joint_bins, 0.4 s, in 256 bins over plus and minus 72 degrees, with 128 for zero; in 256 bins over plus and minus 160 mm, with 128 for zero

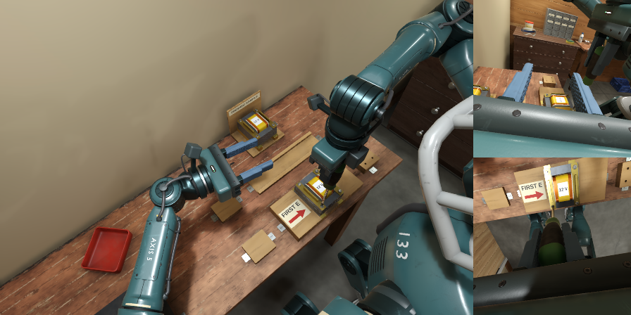R joints 112 19 -81 114 -64 95 -84, 300 -11 233, 0 1 -100, 5 -100 -1, 29. L joints 76 56 -77 102 -12 57 -85, 423 78 247, -19 -98 -4, -98 19 0, 56. Torso joints 293. Base. Camera 143 298 787, 47 -28 -84, -61 -78 -9

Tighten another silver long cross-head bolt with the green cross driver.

117 124 139 127 123 139 46 1 128 128 128 128 128 128 128 130 127 128 128 128
